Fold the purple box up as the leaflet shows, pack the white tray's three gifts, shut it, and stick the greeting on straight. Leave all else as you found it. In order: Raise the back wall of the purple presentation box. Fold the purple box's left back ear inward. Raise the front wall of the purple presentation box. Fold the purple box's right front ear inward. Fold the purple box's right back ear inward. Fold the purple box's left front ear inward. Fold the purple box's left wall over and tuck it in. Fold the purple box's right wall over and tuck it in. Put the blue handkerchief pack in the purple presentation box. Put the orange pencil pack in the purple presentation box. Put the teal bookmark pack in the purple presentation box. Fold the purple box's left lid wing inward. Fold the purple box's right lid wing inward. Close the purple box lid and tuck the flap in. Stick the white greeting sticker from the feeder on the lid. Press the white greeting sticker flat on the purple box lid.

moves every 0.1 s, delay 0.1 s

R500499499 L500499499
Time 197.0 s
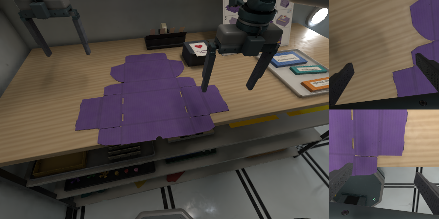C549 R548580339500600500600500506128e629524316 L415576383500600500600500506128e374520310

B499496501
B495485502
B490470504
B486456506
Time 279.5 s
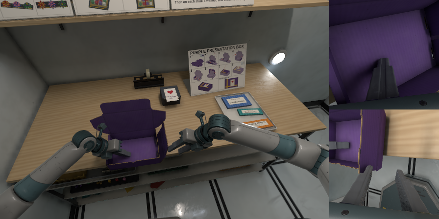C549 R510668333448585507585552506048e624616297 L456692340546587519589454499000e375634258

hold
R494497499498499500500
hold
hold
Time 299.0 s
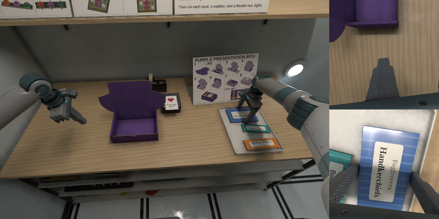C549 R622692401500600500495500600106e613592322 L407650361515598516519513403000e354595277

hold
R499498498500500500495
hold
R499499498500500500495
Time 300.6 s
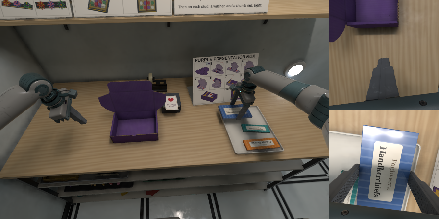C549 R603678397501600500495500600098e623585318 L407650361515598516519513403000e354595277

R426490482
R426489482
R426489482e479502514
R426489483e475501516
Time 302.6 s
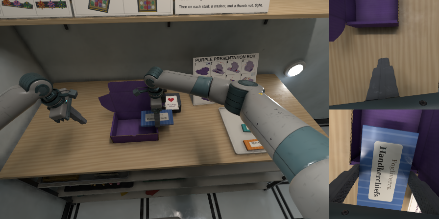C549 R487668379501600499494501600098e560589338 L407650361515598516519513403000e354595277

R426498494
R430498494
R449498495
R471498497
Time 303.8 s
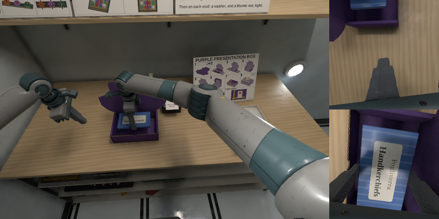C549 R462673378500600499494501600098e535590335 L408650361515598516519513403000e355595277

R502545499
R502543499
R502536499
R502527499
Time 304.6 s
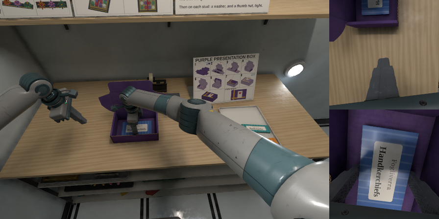C549 R462692378500600500494500600098e527599328 L408650361515598516519513403000e355595278

hold
R501503498500500500510
hold
hold
hold
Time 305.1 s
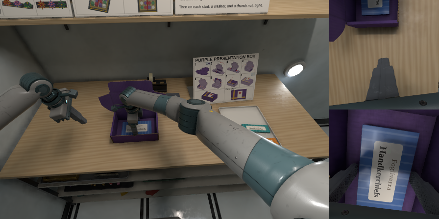C549 R463693378500600500494500600108e526600328 L408650361515598516519513403000e355595278

R501496498
R501477498e505487509
R501455499
R503436499
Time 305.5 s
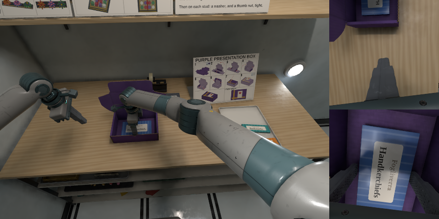C549 R462691378500600500494500600108e529597330 L408650361515598516519513403000e355595277

R509431497
R528441494
R551457492
R572475490e580494514
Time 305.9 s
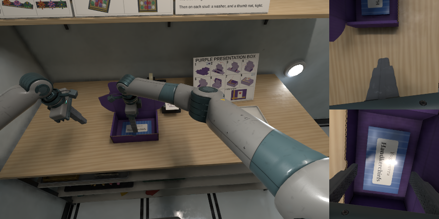C549 R464673378500600500494500600108e537591335 L408650361515598516519513403000e355595277

R584487489
R589494487
R590497486
R590499485
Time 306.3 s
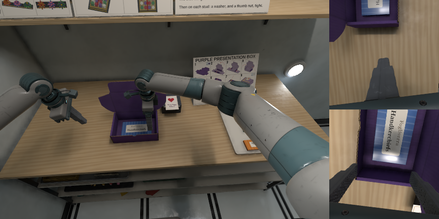C549 R486667375500600501494499600108e563590338 L408651361515598516519513403000e355595277

R591499485e584497485
R591500486
R591501486
R591502486
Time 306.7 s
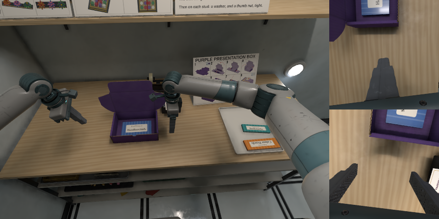C549 R517667370500600500494500600108e596589332 L407650361515598516519513403000e354595277

R590503486
R590504486500499500500
R590505486e566488462
R590505486e562486460
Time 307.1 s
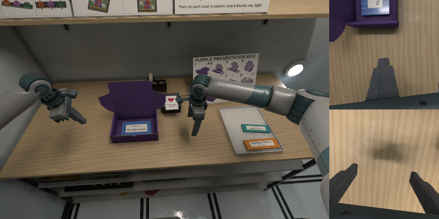C549 R541668366500600500494500600108e613588323 L407650361515598516519513403000e354595277

R589505486e558484458
R589505485
R589505486
R589505486
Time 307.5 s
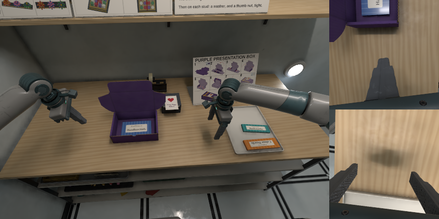C549 R568670362500600500493500600108e633583310 L407650361515598516519513403000e354595277

R588506486
R589506486500500499500
R588505486
R588505486
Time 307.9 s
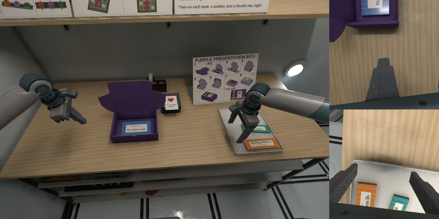C549 R595672358500600500493500600108e646579295 L407651361515598516519513403000e354595278

R587507487
R577516488e516491474
R564525490e509497484
R542523493
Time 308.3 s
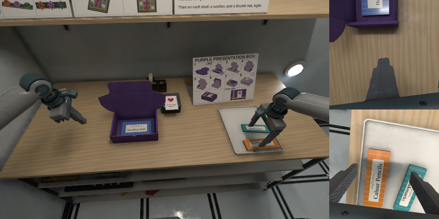C549 R621675354500600500493500600108e654574283 L407650361515598516519513403000e354595278

hold
hold
R502501498500499499500
hold
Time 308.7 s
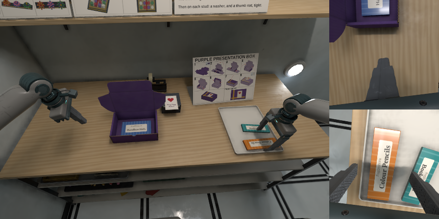C549 R631681352500600500493500600108e656574280 L407650361515598516519513403000e354595278

hold
R500499499500500500500
hold
hold
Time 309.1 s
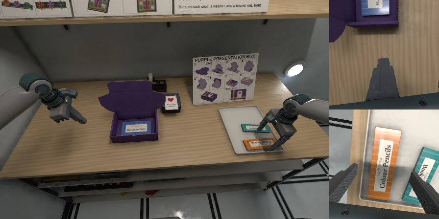C549 R631681352501600500492500600108e656574280 L407650361515598516519513403000e354595278

R500499499500500500460
R499499499500500500460
R499499499500500500476
hold
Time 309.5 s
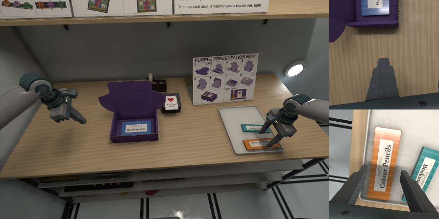C549 R632681352500600499492501600067e656574280 L407650361515598516519513403000e354595278

R500500499
R500505499
R501512499
R501518499
R501521500
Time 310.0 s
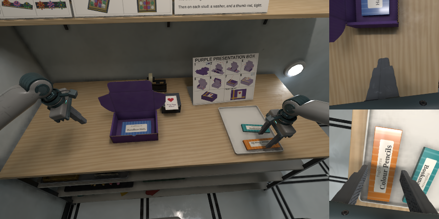C549 R632683352500600499492501600067e655575281 L407650361515598516519513403000e354595278

R500522500
R500521499
R500515499
hold
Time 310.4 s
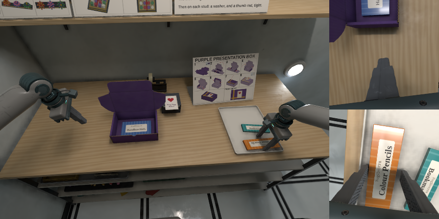C549 R632690352500600499492501600067e654578282 L407650361515598516519513403000e354595278

hold
hold
hold
R499499499500500500495
hold
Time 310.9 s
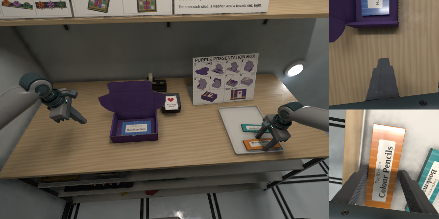C549 R632692352500600499492501600067e653579283 L407650361515598516519513403000e354595278

R499499499500500500495
hold
R500499499501500500495
hold
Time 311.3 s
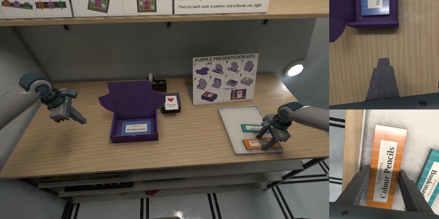C549 R632692352500600499492501600057e653579283 L407650361515598516519513403000e354595278

hold
hold
R496480500500500500495
R490463501
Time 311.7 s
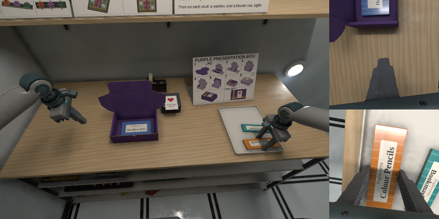C549 R632692352500600500492500600057e653579282 L407650361515598516519513403000e354595278

R471456504
R451464505
R434475507e487502524
R426484509e480508533
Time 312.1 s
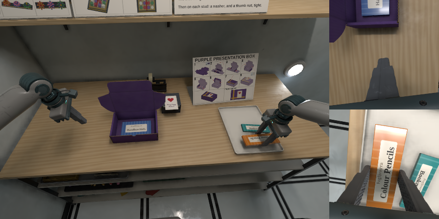C549 R625681353500600500492500600057e654576282 L407650361515598516519513403000e354595278

R423487510
R422489510
R422489510500501500500
R422490509
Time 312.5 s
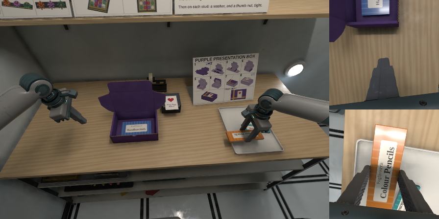C549 R603677357501600500492500600057e649578292 L407650361515598516519513403000e354595278

R422490509
R422490509e459512543
R422490509
R422490510
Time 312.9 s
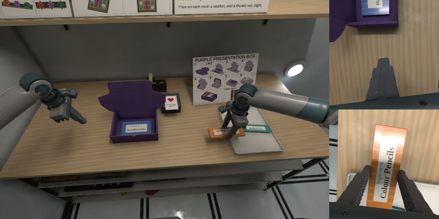C549 R579674360501600500493500600057e638583304 L407650361515598516519513403000e354595278

R422490510
R422490510500500501500
R422490510
R422490509
